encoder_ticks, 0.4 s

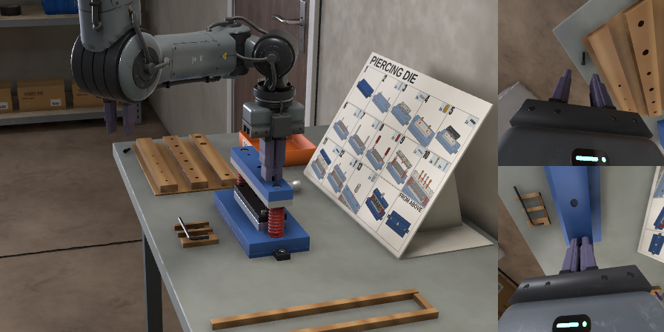R joints 0 -1 -43 89 69 -89 62, 337 -60 133, 0 0 -100, 100 3 0, 8. L joints 45 74 -125 98 -12 -19 -28, 147 466 64, -1 0 -100, 75 -66 0, 36. Torso joints 673. Base. Camera -65 -1207 605, 28 89 -35, 96 -29 1
2043,2036,1560,3062,2832,1034,2755,8,2562,2886,626,3161,1910,1832,1727,36,673,0,0,2048

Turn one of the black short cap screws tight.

2041,2029,1566,3060,2848,1040,3335,0,2563,2888,626,3163,1909,1832,1727,36,672,0,0,2048
